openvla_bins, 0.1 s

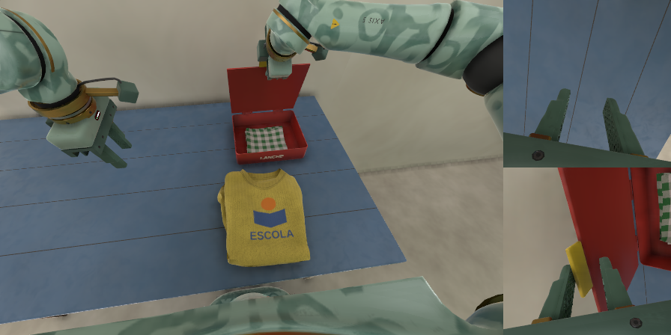R 49 -281 500, -10 -22 97, 8 97 22, 29. L -276 -30 388, -2 49 87, 12 87 -49, 40. Base. Head -7 54. Camera 510, 0 -58 -81

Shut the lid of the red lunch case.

128 129 128 128 128 128 59 128 128 128 128 128 128 92 128 128 128 128 128
